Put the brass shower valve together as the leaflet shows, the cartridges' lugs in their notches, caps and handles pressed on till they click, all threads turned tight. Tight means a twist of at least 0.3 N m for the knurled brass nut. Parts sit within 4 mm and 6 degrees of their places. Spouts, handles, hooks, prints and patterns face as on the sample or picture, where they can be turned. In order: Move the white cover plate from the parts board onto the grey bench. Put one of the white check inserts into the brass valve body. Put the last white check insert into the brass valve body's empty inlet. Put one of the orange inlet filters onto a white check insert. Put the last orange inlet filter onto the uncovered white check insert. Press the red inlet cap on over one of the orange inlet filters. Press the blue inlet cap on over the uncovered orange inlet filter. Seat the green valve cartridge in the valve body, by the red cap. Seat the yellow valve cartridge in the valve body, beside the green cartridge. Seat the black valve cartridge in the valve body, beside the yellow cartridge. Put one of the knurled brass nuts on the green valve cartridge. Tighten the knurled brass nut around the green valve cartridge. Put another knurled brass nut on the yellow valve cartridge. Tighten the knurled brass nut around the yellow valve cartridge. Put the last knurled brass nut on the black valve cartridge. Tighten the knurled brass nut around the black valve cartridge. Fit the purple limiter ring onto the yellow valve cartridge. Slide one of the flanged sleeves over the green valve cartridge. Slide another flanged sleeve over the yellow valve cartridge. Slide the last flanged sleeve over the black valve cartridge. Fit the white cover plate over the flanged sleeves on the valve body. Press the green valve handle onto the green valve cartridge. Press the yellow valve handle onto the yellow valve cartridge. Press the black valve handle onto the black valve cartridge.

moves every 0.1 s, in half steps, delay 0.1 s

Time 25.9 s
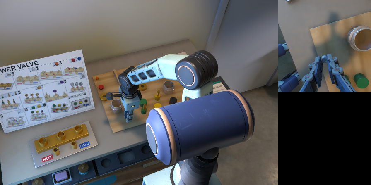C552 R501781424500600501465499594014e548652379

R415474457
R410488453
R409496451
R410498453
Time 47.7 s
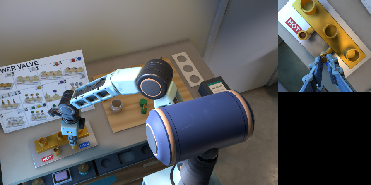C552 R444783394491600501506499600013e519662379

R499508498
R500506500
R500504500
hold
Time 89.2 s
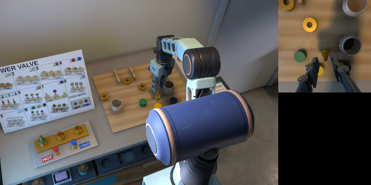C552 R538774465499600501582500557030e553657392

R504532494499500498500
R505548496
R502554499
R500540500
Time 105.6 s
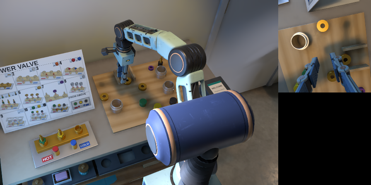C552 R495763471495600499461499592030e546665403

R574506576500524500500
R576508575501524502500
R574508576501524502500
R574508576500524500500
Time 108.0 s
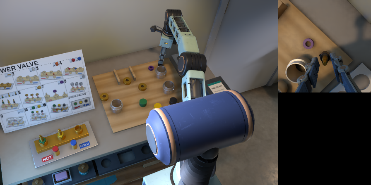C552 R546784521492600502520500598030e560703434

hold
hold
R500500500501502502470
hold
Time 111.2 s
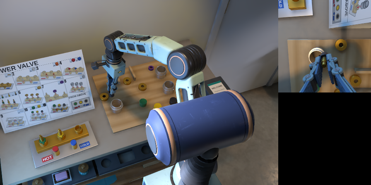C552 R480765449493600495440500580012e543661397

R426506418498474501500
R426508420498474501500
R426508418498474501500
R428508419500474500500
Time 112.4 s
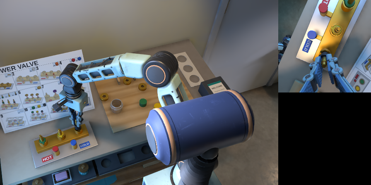C552 R446773412496600492411500545012e525666394

R500500500
hold
R500502500
R500506500
R500508500
R500506500
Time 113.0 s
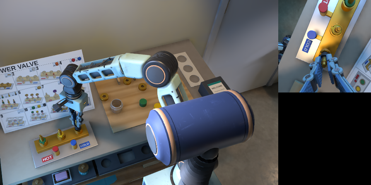C552 R446774412496600492411500545012e524667394

R500506500
R500506500
R500506500
R500508500
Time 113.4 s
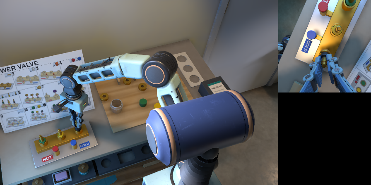C552 R446775412496600492411500545012e524667394

R500510500
hold
R500500500
hold
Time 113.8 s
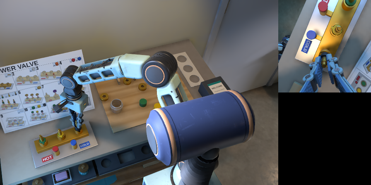C552 R446776412496600492411500545012e524667394

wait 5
R500504500
R500508500
R500512500
R500518500
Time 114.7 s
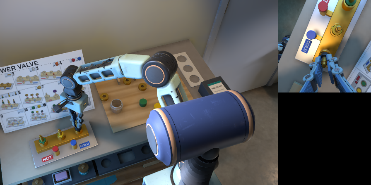C552 R446776412496600492411500545012e524667394

R500520500
R500522500
R500526500
R500528500
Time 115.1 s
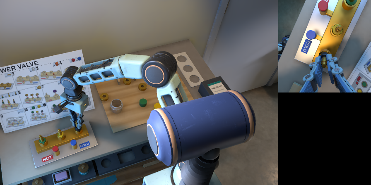C552 R446777412496600492411500545012e523668395

R500532500
R500532500
R500532500
R500532500
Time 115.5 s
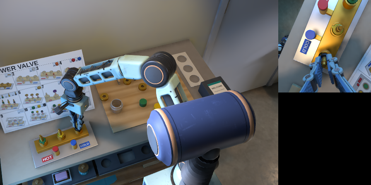C552 R446779412496600492411500545012e523668395

R500532500
R500532500
R500532500
R500532500
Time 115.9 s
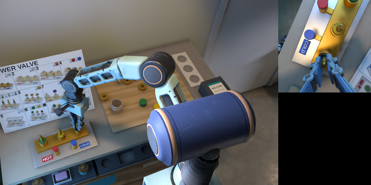C552 R446782412496600492411500545012e522669396

R500536500
R500540500
R500546500
R496504502
R498504501
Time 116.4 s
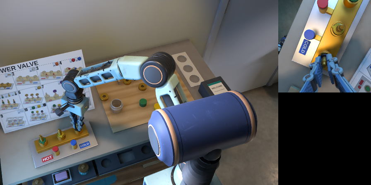C552 R446782412496600492411500545012e522670396

hold
hold
hold
hold
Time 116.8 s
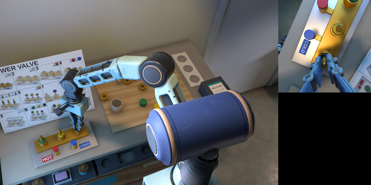C552 R446782412496600492411500545012e522669396

R500500500
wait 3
R500500500500500500513
hold
hold
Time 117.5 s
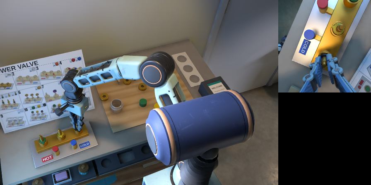C552 R446782412496600492411500545015e522669396

hold
hold
R500492500
R500480500
R509458507502500499500
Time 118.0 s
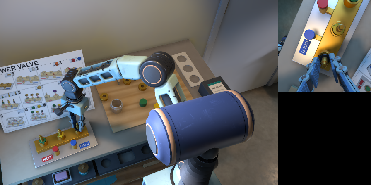C552 R446781412496600492411500545026e522669396

R521434520502500499534
R539432538502498499500
R557454557502498499500
R570476566502500499500
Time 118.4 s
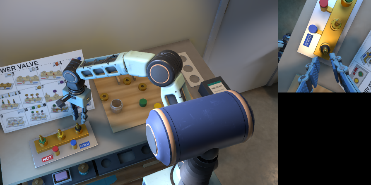C552 R451769416497600494411500545032e529664393

R576488571501500497500
R576494571501500497500
R574498571
R574500571504500498500
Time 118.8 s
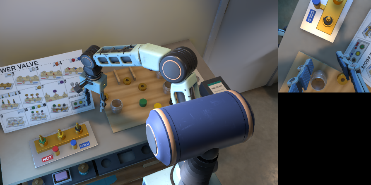C552 R467765431497600495410500544060e538661394

R577502572
R577506572
R574510571501500497500
R574514571503498497500
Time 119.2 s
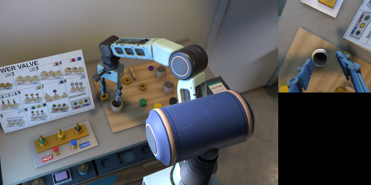C552 R484765447498600496410500544060e546661397

R574518571
R574522571504500498500
R574522569
R574524569
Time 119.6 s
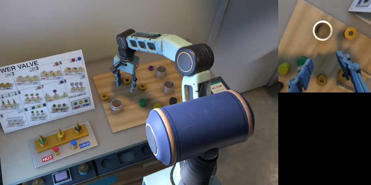C552 R500769462499600498410500544060e551663402

R574526569502500499500
R564538562504500498500
R553554550
R532558532504498498500
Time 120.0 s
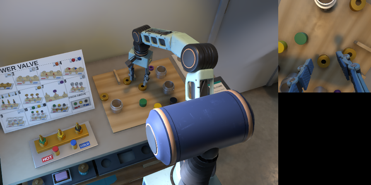C552 R516775477499600499410500544060e557669409

R515548516
R503528503
R499510498
hold
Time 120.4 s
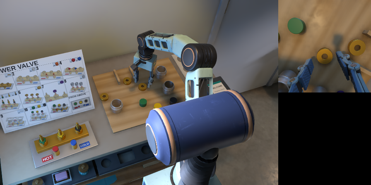C552 R520785481500600500410500543060e558673414

hold
R500502500
R500510500
R500520500
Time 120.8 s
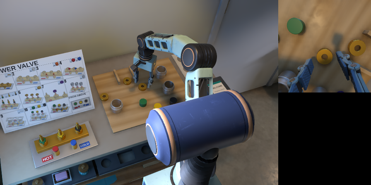C552 R520786481500600500410500543060e558673414

R500526500
R500528500
R500522500
R500514500
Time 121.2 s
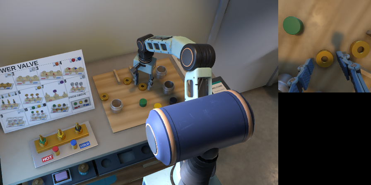C552 R520791481500600500410500543060e557675416

R500506500
hold
hold
R500500500500502500472
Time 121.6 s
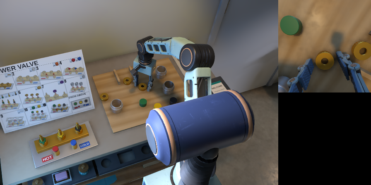C552 R520793481500600500410500543060e557676417

hold
R500500500500500500500
hold
hold
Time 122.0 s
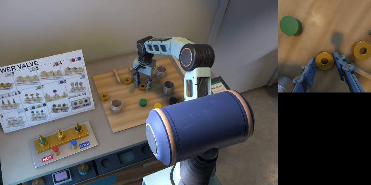C552 R520793481500600500410500543043e557676417

hold
hold
hold
R500484500500498500500
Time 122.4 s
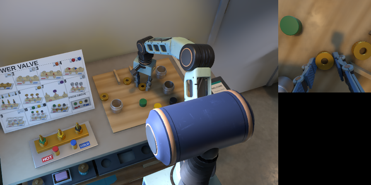C552 R520793481500600500410500543043e557676417

R497464499500496500500
R489436494500490500500
R477420481500484500500
R458420465500482500500
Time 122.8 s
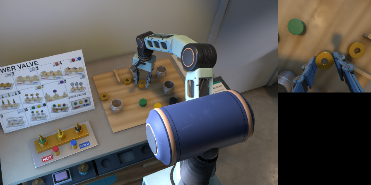C552 R518783480500600500408500538042e558673414

R439438451500482500500
R425458442499480498500
R418474436497482499500
R417482434498484501500
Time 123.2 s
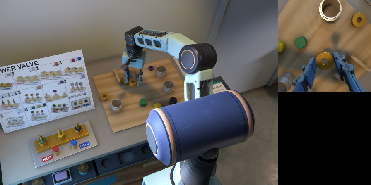C552 R505771469501600501403501525042e554666406

R417482434500484500500
R416482432500482500500
R415484435498484501500
R419486438498484501500
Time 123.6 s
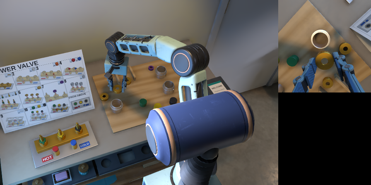C552 R486767455501600501401501512042e547663401

R418488436499484503500
R417490434501484502500
R417492434500482500500
R415494435500482500500
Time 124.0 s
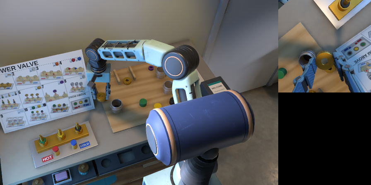C552 R468765441500600501400500500042e540664399

R417496434498482501500
R417496434499482503500
R415498433501480502500
R417502434500480500500
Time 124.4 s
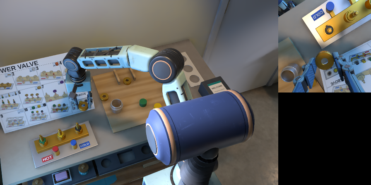C552 R450764426500600500401500486042e529667398

R417502434500482500500
R417504434501482502500
R417504434501482502500
R415506433499480503500
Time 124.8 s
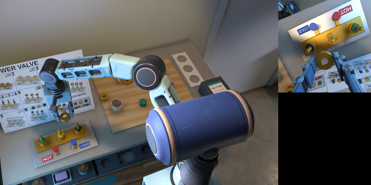C552 R432764412501600501404501472042e517673396

R417506434498480501500
R421514437500480500500
R430522444501482502500
R459530467501486502500
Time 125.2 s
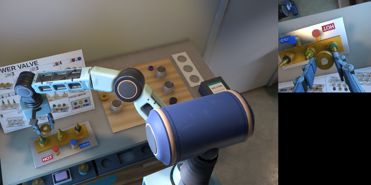C552 R414767398501600500409501458042e501683391

R485532489501492502500
R497520499499496503500
hold
hold
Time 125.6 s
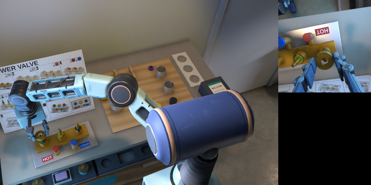C552 R410772395500600500412500453042e496688389

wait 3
R500502500
R500506500
R500510500
R500510500
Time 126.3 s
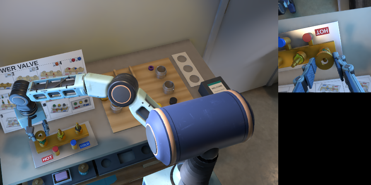C552 R410773395500600500412500453042e496688389

R500510500
R500510500
R500512500
R500512500
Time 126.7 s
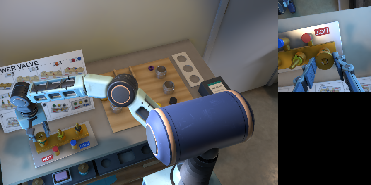C552 R410775395500600500412500453042e496689389

R501512502
R501510502
R500510500
R500510500
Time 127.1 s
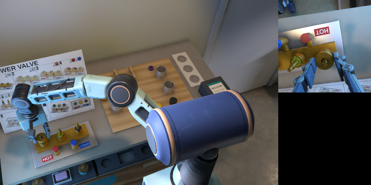C552 R410778396500600500412500453042e496689390

R500512500
R500510500
R500508500
R500506500
